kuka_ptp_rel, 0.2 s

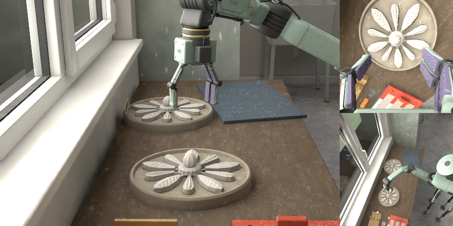R joints -8 118 -87 66 -67 100 120, 650 421 212, 5 4 -100, -68 -73 -7, 90. Torso joints 619. Base. Camera 269 1576 582, 34 -89 -31, -94 -35 -3

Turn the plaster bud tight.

PTP_REL {A1 8.92, A2 -3.91, A3 10.46, A4 16.56, A5 -8.28, A6 -3.96, A7 -8.21}
GRIP(90.2)
